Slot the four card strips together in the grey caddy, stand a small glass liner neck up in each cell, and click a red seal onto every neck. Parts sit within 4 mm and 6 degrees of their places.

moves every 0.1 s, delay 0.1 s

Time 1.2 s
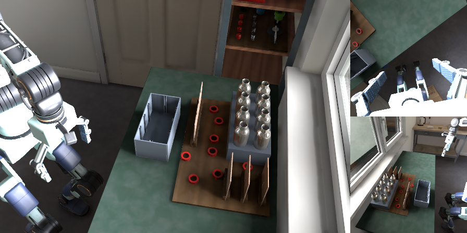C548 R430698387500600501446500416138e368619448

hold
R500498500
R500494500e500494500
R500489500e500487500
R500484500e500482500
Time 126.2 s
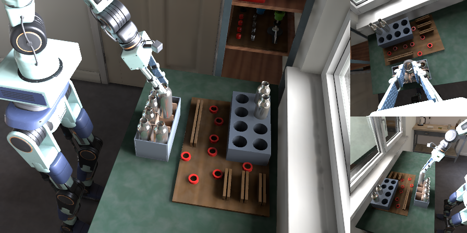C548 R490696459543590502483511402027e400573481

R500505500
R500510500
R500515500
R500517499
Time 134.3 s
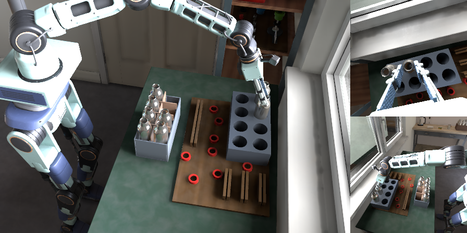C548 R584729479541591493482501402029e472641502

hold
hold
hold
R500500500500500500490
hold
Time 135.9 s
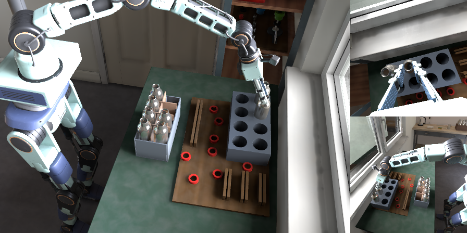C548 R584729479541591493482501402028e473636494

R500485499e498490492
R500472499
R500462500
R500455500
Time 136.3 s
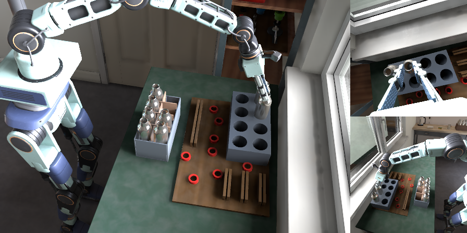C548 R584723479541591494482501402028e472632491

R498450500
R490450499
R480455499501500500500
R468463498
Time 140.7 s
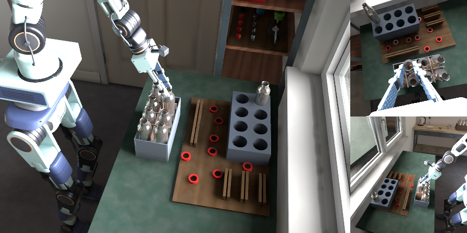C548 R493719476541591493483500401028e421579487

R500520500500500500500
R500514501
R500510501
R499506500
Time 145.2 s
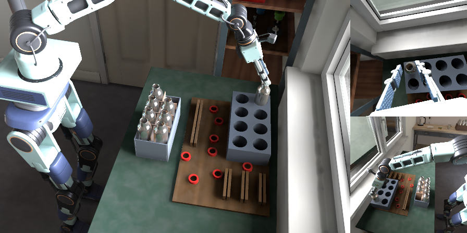C548 R586721497549587498495501400045e469631504

R500517500
R500517500
R500514500
R500509500
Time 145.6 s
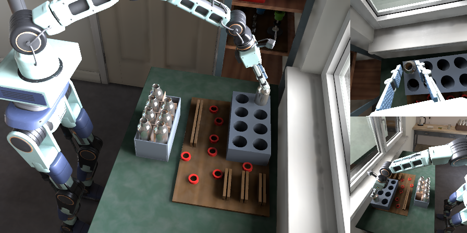C548 R586728497549587498495501400045e470635504

hold
hold
R500500500
R500500500500500500475
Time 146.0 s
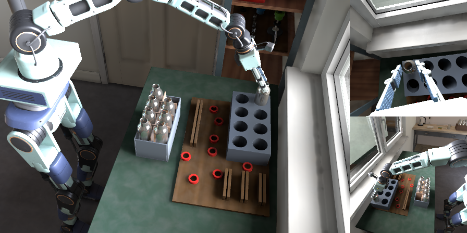C548 R586729497549587498495501400045e470635504

hold
hold
hold
hold
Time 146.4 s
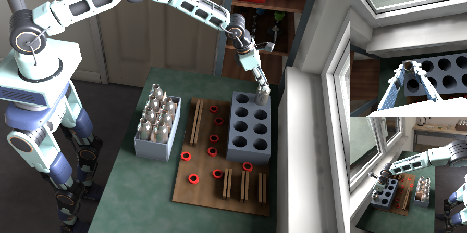C548 R586729497549587498495501400028e470635504

hold
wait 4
Re501497491
Re502495486
R500498499
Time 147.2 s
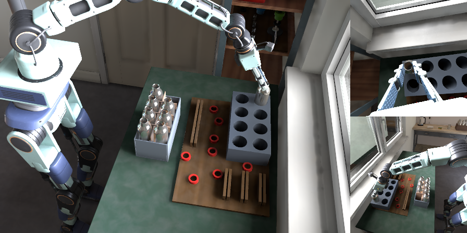C548 R586729498549587498495500400028e470635503

R500491499e500493490
R500481500
R500468500
R500459500
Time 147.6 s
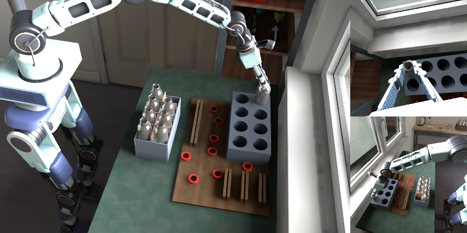C548 R586726497549587498495501400028e470631499

R499452500
R496450499
R487452499
R476457498
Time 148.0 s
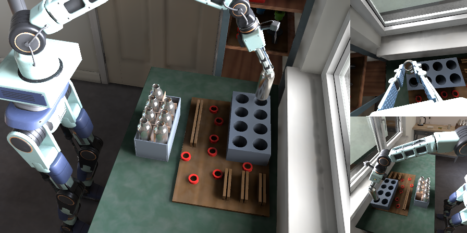C548 R586706497549587498495501400028e466622498

R464465498
R456474497
R452483496
R450488496
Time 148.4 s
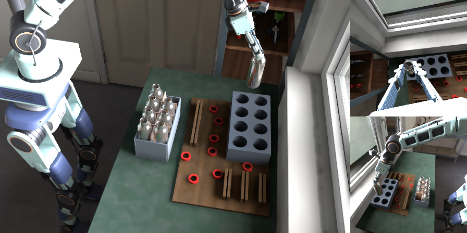C548 R571690496550587498496501400028e452602498

R448493496
R447496497
R449498496
R449499496
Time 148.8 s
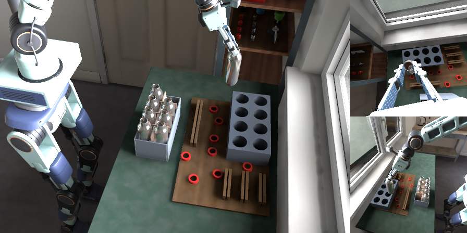C548 R548686495550586498496501400028e434587497

R448500496
R449501496
R448502496
R449503496
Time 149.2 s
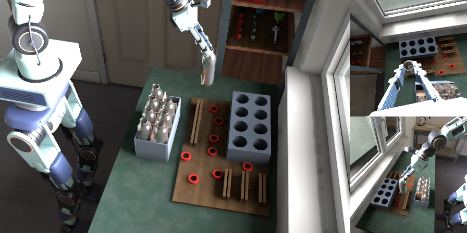C548 R523686493550587498496500400028e411577491

R450507496
R455511496
R466515497500500501500
R476517499
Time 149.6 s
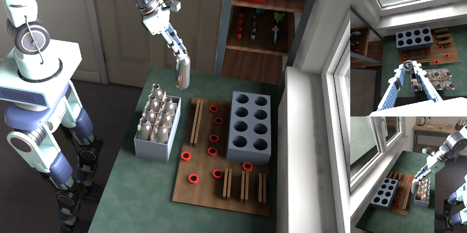C548 R504688492550587498496500400028e400574486

R487515500
R495511500
R499507499
R500504499
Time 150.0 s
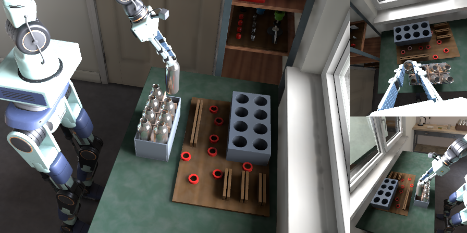C548 R497695491549587498496500400028e398574485

hold
hold
R500501501
R500505501
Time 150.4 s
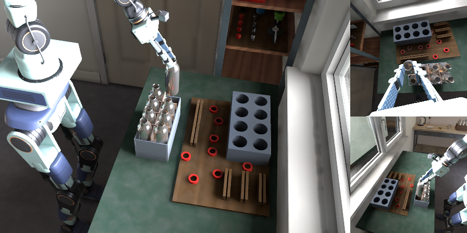C548 R497696491549587498496500400028e399574486

R500510500
R500515500
R500518500
R500518500
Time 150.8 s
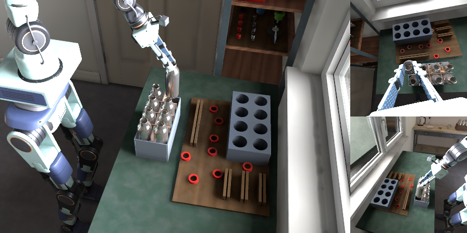C548 R497701491549587498496500400028e403574488

R499517500
R497517498
R495516497
R496516498
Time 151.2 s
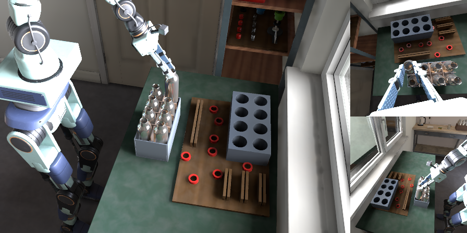C548 R496709491549587498496500400028e409576492

R499516499
R501521500
R502526501
R501528501
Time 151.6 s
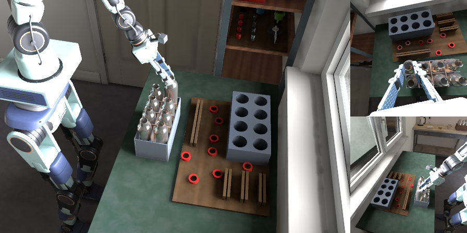C548 R495717490549587498496500400028e417579495

R500525501
R499520500
R500515500
R500510500
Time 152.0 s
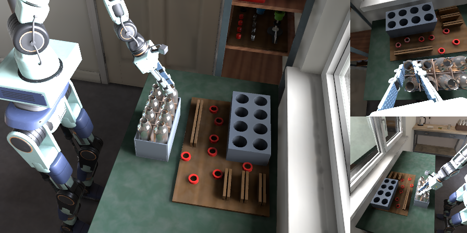C548 R496728491549587498496500400028e428585500

R500506500
hold
hold
hold
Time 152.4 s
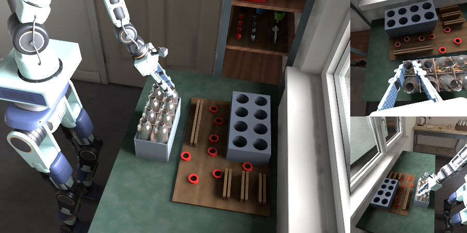C548 R496730491550587498496500400028e431587502

R500500500500500500500
hold
hold
hold
R500500500500500500513
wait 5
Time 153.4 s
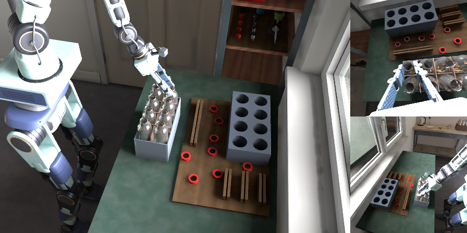C548 R496730491550587498496500400041e431587502

hold
hold
R501497500500500500512
R501489500
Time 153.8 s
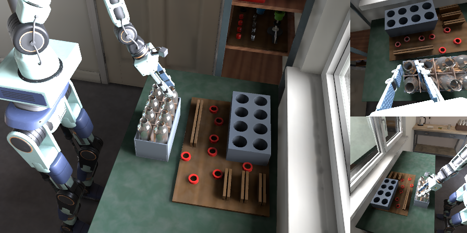C548 R496729491550587498496500400047e431586502

R504481500500500502500
R511478499500502504500
R522481497500504506500
R533493496501505510500
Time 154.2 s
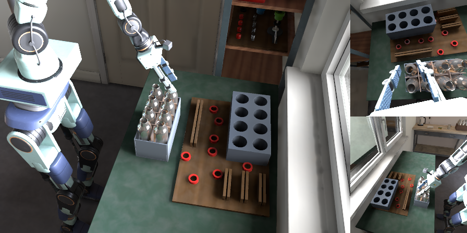C548 R501721490545589497493500400053e425582495

R541506495501506512500
R544518495502506512500
R543525497502506512500
R542529495502506512500
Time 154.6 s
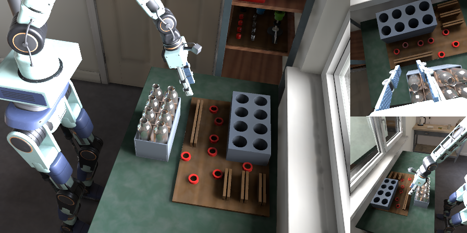C548 R517726489529596496485500401053e438589488

R541530495503505511500
R540531496503505510500
R538533496502505510500
R535536497502505509500
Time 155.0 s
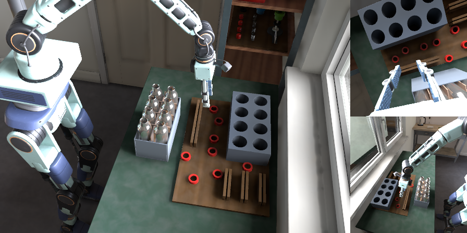C548 R535739487510599498476500403053e459609483

R530535498502504506500
R521531498502503504500
R513524499501502502500
R507517499
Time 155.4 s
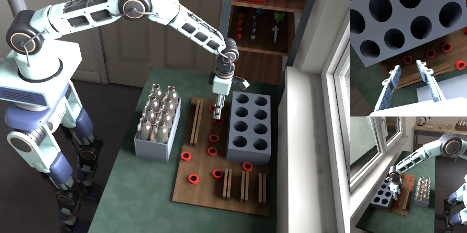C548 R546754486499600501471500404053e473634481

R504511500
R502506500
R501503500
R500501500
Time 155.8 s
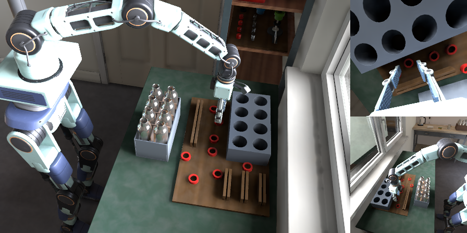C548 R547759486499600500470500405053e475640481

hold
hold
hold
hold
R501506500
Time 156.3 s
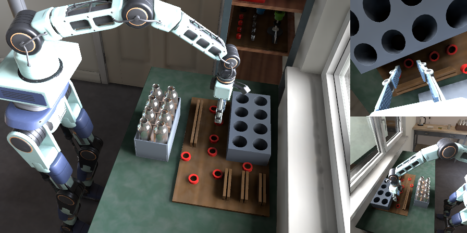C548 R547759486499600500470500404053e475640481

R501512499
R501516499
R500517500
R500513500
